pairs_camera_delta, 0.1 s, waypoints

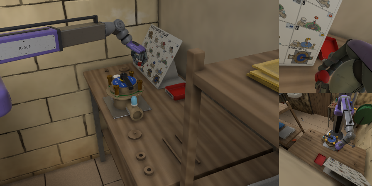R 2 -168 1404, 4 87 49, 97 9 -24, 17, tips 15 31 122, 24 62 123, 5 63 123, -8 28 67, -17 31 58. Base. Camera 694, -4 -87 -49

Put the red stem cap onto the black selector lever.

position x=-54 y=+16 z=-125 rotation rx=-1.0 ry=-16.0 rz=-8.5 grip=-15 thumb thumb_x=+3 thumb_y=+26 thumb_z=-11 index index_x=-2 index_y=-12 index_z=-3 middle middle_x=+0 middle_y=-12 middle_z=-6 ring ring_x=+0 ring_y=+0 ring_z=-4 little little_x=+1 little_y=+0 little_z=+0 | base forward=-1 left=+0 turn_left=+0.0
